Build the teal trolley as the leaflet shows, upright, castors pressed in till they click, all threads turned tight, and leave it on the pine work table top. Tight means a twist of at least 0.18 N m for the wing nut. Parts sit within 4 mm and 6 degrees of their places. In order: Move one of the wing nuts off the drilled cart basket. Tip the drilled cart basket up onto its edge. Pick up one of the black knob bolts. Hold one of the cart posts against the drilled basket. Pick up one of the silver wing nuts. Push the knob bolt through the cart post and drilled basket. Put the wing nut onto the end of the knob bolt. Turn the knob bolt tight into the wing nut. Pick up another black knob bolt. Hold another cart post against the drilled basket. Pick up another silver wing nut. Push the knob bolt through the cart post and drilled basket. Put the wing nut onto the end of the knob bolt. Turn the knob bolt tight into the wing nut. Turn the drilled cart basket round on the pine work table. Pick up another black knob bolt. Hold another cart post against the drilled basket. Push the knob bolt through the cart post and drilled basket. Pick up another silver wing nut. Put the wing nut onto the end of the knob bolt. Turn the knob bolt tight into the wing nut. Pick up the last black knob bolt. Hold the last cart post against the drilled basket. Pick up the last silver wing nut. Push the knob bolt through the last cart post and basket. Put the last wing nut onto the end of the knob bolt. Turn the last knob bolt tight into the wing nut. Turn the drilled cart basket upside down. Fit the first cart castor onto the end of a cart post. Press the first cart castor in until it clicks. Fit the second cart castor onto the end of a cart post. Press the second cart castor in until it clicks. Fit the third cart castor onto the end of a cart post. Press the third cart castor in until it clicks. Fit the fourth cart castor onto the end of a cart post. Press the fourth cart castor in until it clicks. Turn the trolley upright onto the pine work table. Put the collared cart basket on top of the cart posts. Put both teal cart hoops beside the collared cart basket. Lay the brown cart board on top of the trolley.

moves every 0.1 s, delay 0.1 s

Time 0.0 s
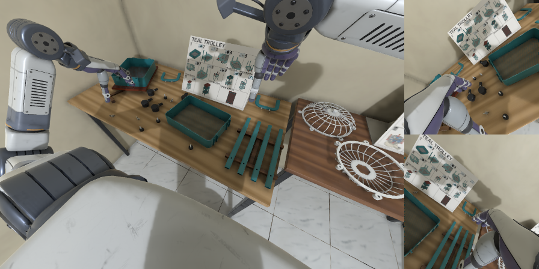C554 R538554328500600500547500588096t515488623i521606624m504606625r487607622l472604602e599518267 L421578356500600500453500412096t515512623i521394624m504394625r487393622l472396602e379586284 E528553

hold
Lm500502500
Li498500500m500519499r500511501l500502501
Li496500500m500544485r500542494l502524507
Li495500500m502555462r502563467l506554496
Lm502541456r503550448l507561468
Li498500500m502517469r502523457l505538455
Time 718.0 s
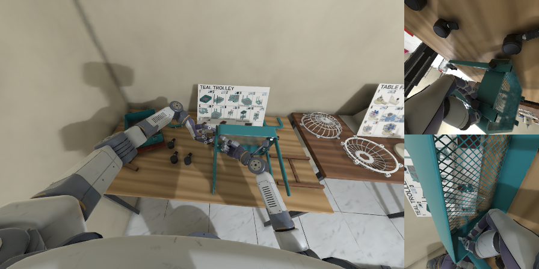C550 R524632355420471552510579560000t516537625i517551625m507544567r490541560l479540555e572636233 L512630358600500492506430571026t515474624i524433626m506433625r490460566l478461559e429593309 E505549

Rt501508498r500500501
Rt502510497r500501500
Rm500500499r500500499l500501499
hold
Rm500500498r500500498
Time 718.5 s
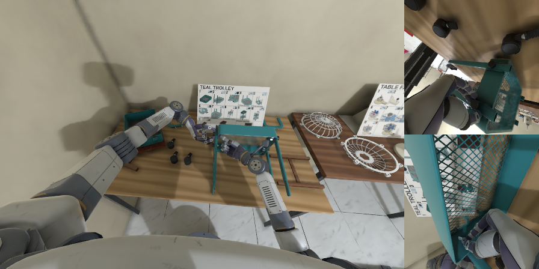C550 R524632355420471552510579560000t517537625i517551625m507544567r490542560l479541554e572636233 L512630359600500492506430571026t515474624i524433626m506433625r490460566l478461559e429593309 E505549

Ri501496499l500500499
hold
hold
hold
Rt501507498i501493498
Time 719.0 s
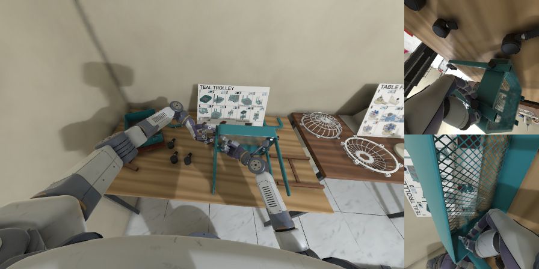C550 R524632355420471552510579560000t517539624i517552626m507544565r490542558l478541553e572636233 L512630359600500492506430571026t515474624i524433626m506433625r490460566l478461559e429593309 E505549

Lt500496500i500504500m500504500
Lt500495500i500506500m500505500
Lt499495500i500506500m500505500
Lt499495500i500506500m500506500
Lt499500500i500501500m500506500
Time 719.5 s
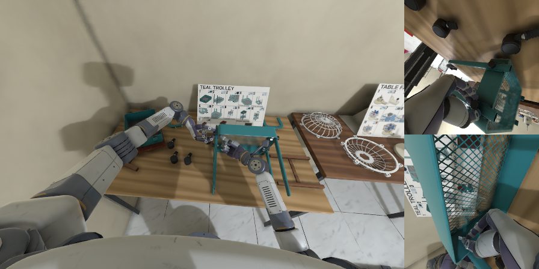C550 R524632355420471552510579560000t517538624i517552626m507544565r490542558l478541553e572636233 L512630359600500492506430571017t515470625i524438626m506438626r490460566l478461559e429593309 E505549

Lt500497499i499502499m500501499
Lt501492497i499504498m500502498r500500499
Lt501489497i499505499r500500497l501500497
Li499505499m500504499
Lm500504498r500500497
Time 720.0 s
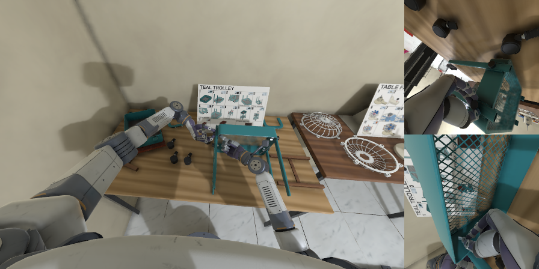C550 R524632355420471552510579560000t517538624i517552626m507544565r490542558l478541553e572636233 L512630359600500492506430571015t515469624i524439626m507439625r490460564l479461557e429593309 E505549

Lr500500497l501499498
R500500500501500500500 Li499506498r500500497l501499498
R500500500502500500500 Lr500500497l500499498
R500501501504500500500 L500500500510500499500r500500497l500500498
R500501501506499500500 L500500500524500498500l500500498
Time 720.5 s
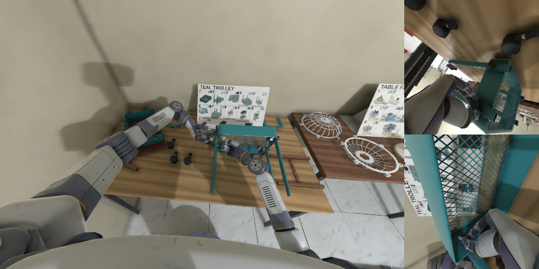C550 R524633355420469551510577563000t517538624i517552626m507544565r490542558l478541553e572636233 L512630359600500491506426567015t515469624i524439626m507439625r490460559l479460554e428593308 E505549

R500501500507499500500 L500500500537500497500t501490497r500499497l500499498e463504487
R500501500507500499500e507498501 L500500500547500496500t501489497m499504498
R500500501506500499500 L500500499551500495500t501488497i499506498m499505498l500499499
R500501501506500499500 L500500499553500495500i499507498r499499499l500499499
R500501501506500500500 L500500500552499495500
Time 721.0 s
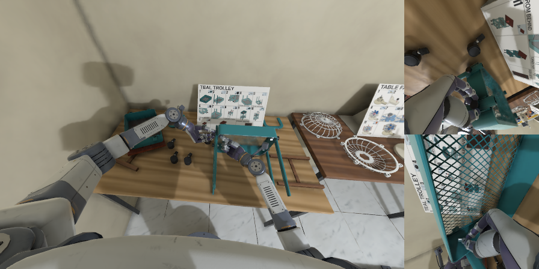C550 R524633355419465546510570571000t516539624i517552626m507544565r490542558l478541553e575635234 L513630359600500491500400498014t515469624i524439626m506440625r491459557l479459551e412596301 E505549

R500501501506500500500 L500500500552499495500r499498499
R500500501506500499500e498501501 L500500500547500495500e488518477
R500500500505500499500e500500501 L500500500540499496500
R500500501504500500500e498500501 L501500500537499496500
R500500500504500500500e496501501 L501500500533499497500
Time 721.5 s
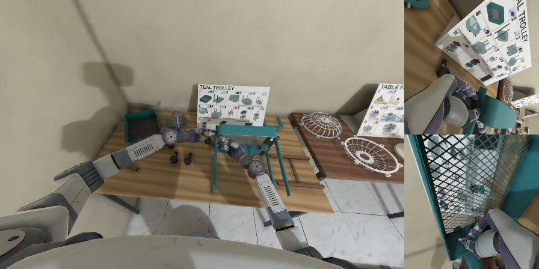C550 R524633356418461542511562578000t516539624i517552626m507544565r490542558l478541553e574635234 L513629358600500491493438422014t515468624i524439626m506439625r490457556l478458551e403605288 E505549

R500500500504500500500e495501500 L501500500529499497500e519536470
R500500500503500500500e495501500 L501500500527500497500
R500500500503500500500e495501500 L500500500527500498500
R500500500504500500500t503507498i501492497e493501500 L500500500529500498500
R500500501504500500500r500501499 L500500500531499497500
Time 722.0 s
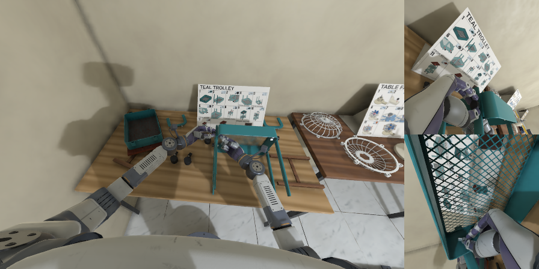C550 R524633356418458540511556582000t516539624i517553626m507544565r490542558l478541553e572636235 L512629359600500490491487401014t515468624i524439626m506439625r490457556l478458551e415623272 E505549

R500500500504500500500t503506498 L500500500532499496500
R501501500504500499500 L500500500531499497500
R500501501505500499500 L500500500531499497500
R501500501504501500500 L500500500524500498500
R500501500502501500500 L500499500512500499500
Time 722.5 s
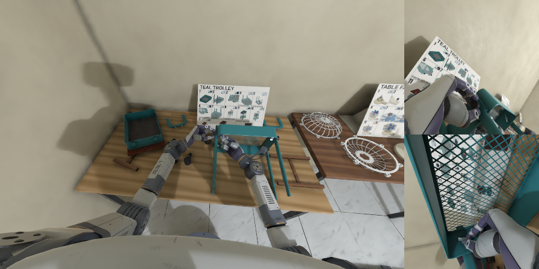C550 R524633356418456536511549586000t517539624i517553626m507544565r490542557l478541553e566636235 L512630359600499491492543410014t515469624i524439626m506440625r490457556l478458551e440632264 E505549

hold
hold
hold
hold
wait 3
Lt500489497m500504499
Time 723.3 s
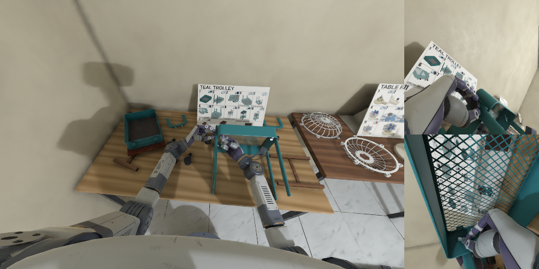C550 R524633356418455536512548587000t517539624i517553626m507544565r490543557l478541553e565637235 L512630359600500491492548413014t515469624i524439626m506440625r490457556l478458551e443632265 E505549

hold
hold
hold
L500500500
Lt500492498i499506498m500504498
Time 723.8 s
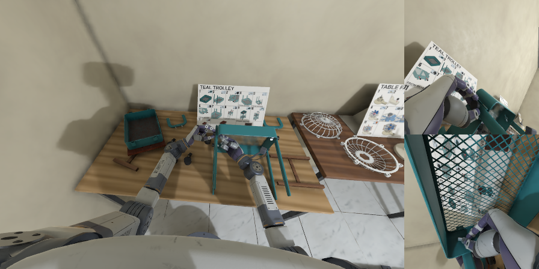C550 R524633356418455536512548587000t517539624i517553626m507544565r490543557l478541553e565637235 L512630359600500491492548413014t515468624i524439626m506439626r490457556l478458551e443632265 E505549

Lt500497499i500502499m500501499
L501500500498500500500t500501500i500499500m500499500
L501500500487500501500t500503500i500496500m500496500
L500500500475500502500t500505500i500495500m500495500e470501494
L500500499469500503500t500505500i499494500m500494500r500502504l500502504e450494503
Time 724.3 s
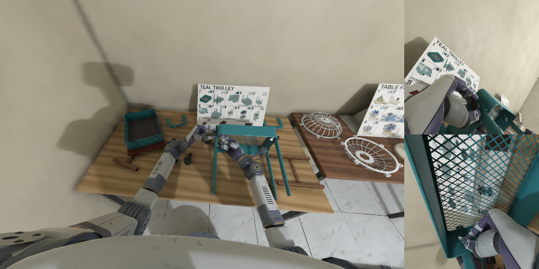C550 R524633356418455536512548587000t517539624i517553626m507544565r490543557l478541553e565637235 L512629359600500491492530405021t514472624i525436626m506436625r490457556l478458551e437632264 E505549

R500499500 L501500499467500503500r500501504l500501503
L501500500466500503500t501500500r500502507l501502506e440471527
L501500500469500503500l500500503
L501500500472500503500m501500500r500501505l500500503
L501501499474500502500r500500502l500500502
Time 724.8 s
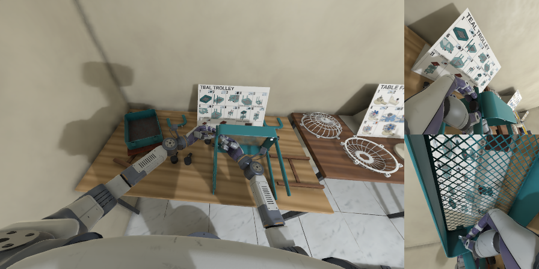C550 R524633356418455536512548587000t518539624i517553626m507544565r490543557l478541553e565636235 L513629359600500492492477403027t515474624i524433625m506432625r490460563l478460557e413621274 E505549

L501501499474501502500r500500502
Rt500506498 L501502499470501503500
L500501500466501504500l501500501
L499501501463500504500
L500501500457500504500l501501501
